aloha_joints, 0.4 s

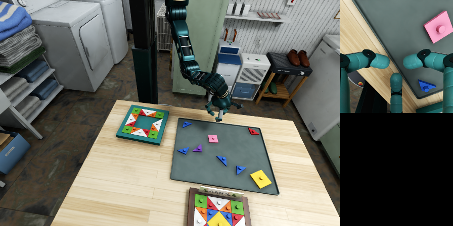R joints 62 48 69 42 -113 100, 386 -443 75, 1 -7 -100, -82 -57 3, 24, tips 0 -20 137, 17 10 136, -18 10 136. Torso joints 603. Base. Camera 225 -1079 732, -9 68 -73, 98 18 4
[1.085, 0.844, 1.212, 0.734, -1.968, 1.750, 0.16, 0.000, -0.020, 0.137, 0.017, 0.010, 0.136, -0.018, 0.010, 0.136, 0.603, 0.000, 0.000, 0.000]

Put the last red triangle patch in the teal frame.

[1.046, 0.843, 1.208, 0.701, -1.815, 2.024, 0.16, 0.000, -0.020, 0.137, 0.018, 0.010, 0.136, -0.018, 0.010, 0.136, 0.603, 0.000, 0.000, 0.000]
